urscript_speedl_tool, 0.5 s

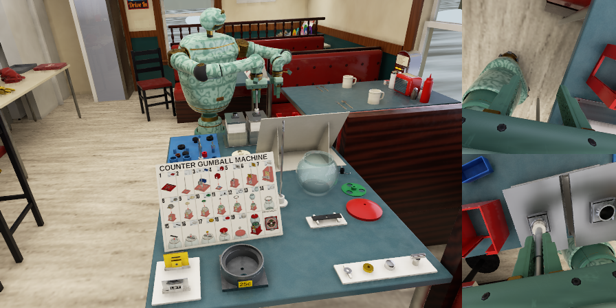R 121 548 1684, 1 100 0, -99 1 -12, 12. L 269 599 1943, 0 100 0, 12 0 -99, 56. Base. Camera 778, -2 46 89, 100 4 0

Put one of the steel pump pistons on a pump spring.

speedl(in_tool([0.001, -0.001, 0.043, 0.00, 0.00, 0.00]), a=5) # right
rq_move(255) # right
speedl(in_tool([0.000, 0.000, 0.000, 0.00, 0.00, 0.00]), a=5) # left
rq_move(126) # left
set_base([0.000, 0.000, 0.000])
